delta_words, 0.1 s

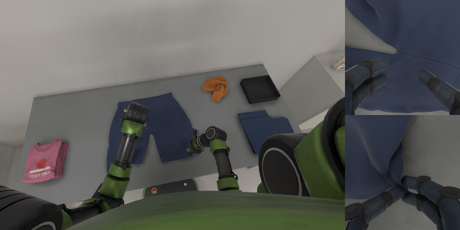R 127 921 228, 0 100 0, 98 0 18, 0, tips 0 -5 141, 12 7 144, -12 5 143. L -164 771 341, 0 100 0, -40 0 92, 38, tips 0 28 145, 12 -27 147, -12 -27 147. Base. Camera 963, 0 90 44, 100 0 0

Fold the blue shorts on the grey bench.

R right 12 up 7 near 8 tipaway 0 open 1t500516491i500486493m500487494 L right 0 open 1t500501500i500499500m500499500 B500500500
